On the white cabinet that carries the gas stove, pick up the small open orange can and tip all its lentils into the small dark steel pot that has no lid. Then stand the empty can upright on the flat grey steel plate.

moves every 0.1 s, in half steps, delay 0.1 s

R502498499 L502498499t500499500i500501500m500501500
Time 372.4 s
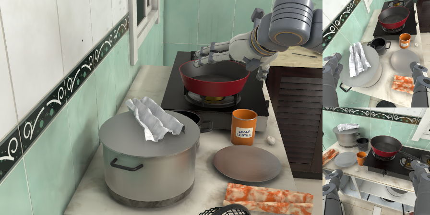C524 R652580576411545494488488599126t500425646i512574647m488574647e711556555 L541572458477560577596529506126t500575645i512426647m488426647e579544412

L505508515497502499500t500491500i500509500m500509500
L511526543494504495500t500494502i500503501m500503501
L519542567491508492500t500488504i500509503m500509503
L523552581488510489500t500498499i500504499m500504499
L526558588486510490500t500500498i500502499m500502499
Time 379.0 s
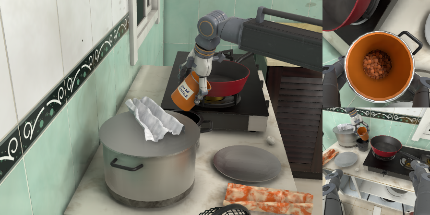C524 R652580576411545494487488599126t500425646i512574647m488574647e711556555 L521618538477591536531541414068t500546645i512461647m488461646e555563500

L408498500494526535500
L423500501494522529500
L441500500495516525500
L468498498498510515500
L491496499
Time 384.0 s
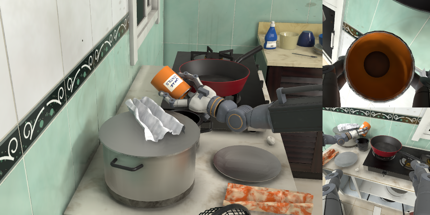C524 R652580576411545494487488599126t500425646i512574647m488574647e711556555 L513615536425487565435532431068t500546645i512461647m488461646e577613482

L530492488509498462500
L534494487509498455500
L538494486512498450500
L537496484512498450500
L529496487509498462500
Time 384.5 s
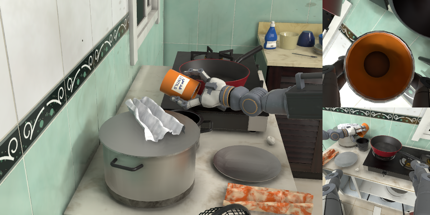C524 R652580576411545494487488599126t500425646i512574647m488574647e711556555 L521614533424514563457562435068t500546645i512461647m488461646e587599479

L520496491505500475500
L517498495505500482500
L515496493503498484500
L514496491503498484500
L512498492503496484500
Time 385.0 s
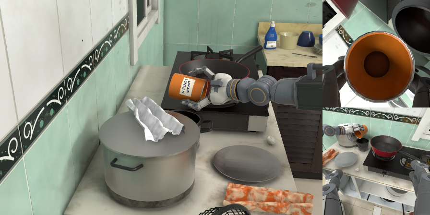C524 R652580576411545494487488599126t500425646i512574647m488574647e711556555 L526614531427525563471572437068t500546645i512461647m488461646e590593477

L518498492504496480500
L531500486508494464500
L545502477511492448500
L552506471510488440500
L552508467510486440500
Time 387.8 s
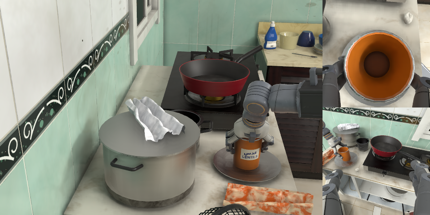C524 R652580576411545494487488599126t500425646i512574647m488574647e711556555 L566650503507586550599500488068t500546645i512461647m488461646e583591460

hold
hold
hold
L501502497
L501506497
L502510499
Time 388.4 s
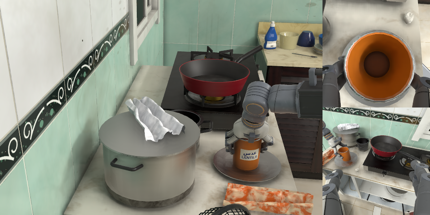C524 R652580576411545494487488599126t500425646i512574647m488574647e711556555 L566651503507586550599500488068t500546645i512461647m488461646e583592460

L502510499
L502510499
L502498499
L499496498
L500498500
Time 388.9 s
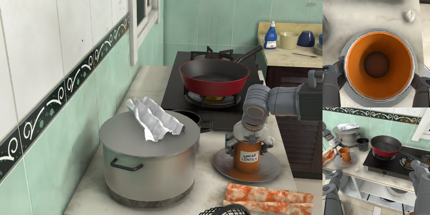C524 R652580576411545494487488599126t500425646i512574647m488574647e711556555 L566652503507586550599500488068t500546645i512461647m488461646e583593461

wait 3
Lt500477496i500518497m500518497
L501496497t500489499i500509499m500509499
Lt500501500i500499500m500500501
Lt500501500i500498500m500498500
Lt500502500i500497500m500497500
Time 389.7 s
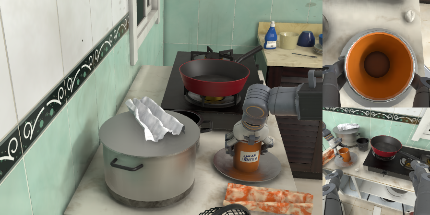C524 R652580576411545494487488599126t500425646i512574647m488574647e711556555 L566652503507586550599500488071t500548645i512460647m488460647e583593460

L499494498t500503500i500496500m500496500
L501488496t500508500i500488500m500489500
L498474488t500515500i500481500m500482500
L498458482t500510500i500482500m500482500
L497440476501500502500t500508500
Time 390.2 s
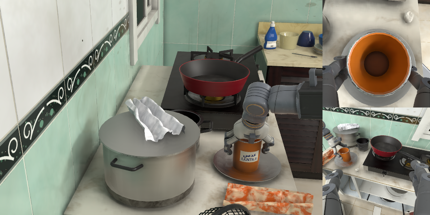C524 R652580576411545494487488599126t500425646i512574647m488574647e711556555 L566648502507586550599500488096t500559646i512445647m488446647e583589459

L499428471
L499416469
L497410470
L496408474502500499500
L498412480
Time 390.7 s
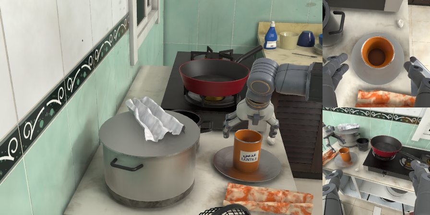C524 R652580576411545494487488599126t500425646i512574647m488574647e711556555 L565628494506586550599501488109t500564645i512438647m488437647e584573452

L499422484502500499500
L501438489
L500464494
L501486497
hold
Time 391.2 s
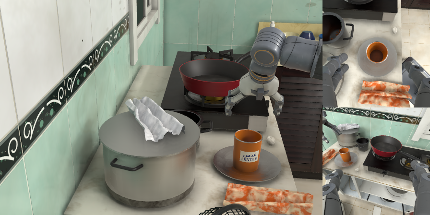C524 R652580576411545494487488599126t500425646i512574647m488574647e711556555 L564613491506586551599500488109t500564645i512438647m488437647e584563450

hold
hold
hold
hold
hold
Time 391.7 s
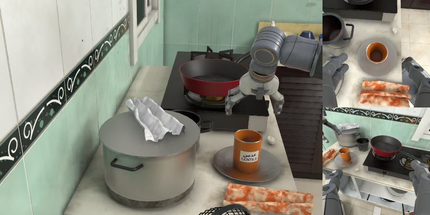C524 R652580576411545494487488599126t500425646i512574647m488574647e711556555 L564613491506586551599500488109t500564645i512438647m488437647e584563450

hold
hold
hold
hold
hold
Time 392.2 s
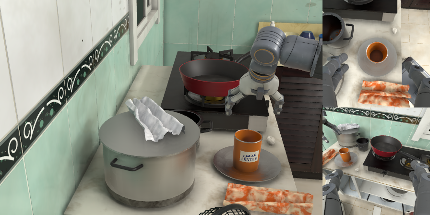C524 R652580576411545494487488599126t500425646i512574647m488574647e711556555 L564613491506586551599500488109t500564645i512438647m488437647e584563450

done
